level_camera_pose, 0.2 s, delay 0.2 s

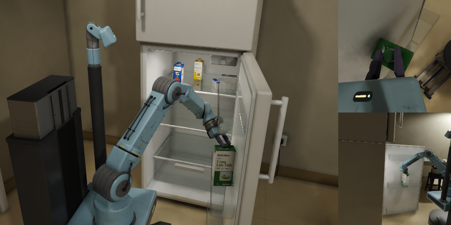R 266 692 1268, 46 59 -67, -82 0 -57, 27. Base. Camera 1401, 1 39 92, 100 -3 0
R567673567546559433418500443027 B500500500

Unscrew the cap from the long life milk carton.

R567673567550559436421500438000
